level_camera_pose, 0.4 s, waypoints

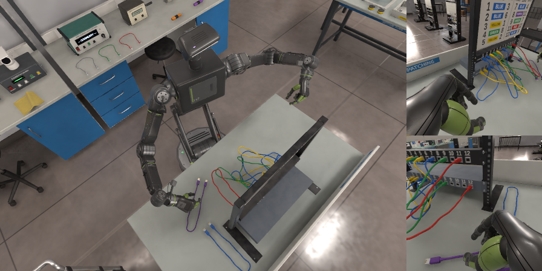R -111 1228 320, 41 77 50, 77 1 -64, 14, tips 15 26 125, 15 68 126, 7 44 74, -10 40 66, -21 39 60. L 426 1038 804, -61 77 -18, -29 -1 96, 14, tips 15 -26 124, 15 -67 126, 7 -44 74, -10 -40 66, -21 -39 60. Base. Camera 1322, -5 87 49, 100 6 0
R472807330541577550577501436014t500500500i500500500m500500500r500500500l500500500 L606760451439577482471499596014t500500500i500500500m500500500r500500500l500500500 B500500500

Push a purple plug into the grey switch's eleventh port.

R480821346514577563597501477014 L607760451439577482471499596014
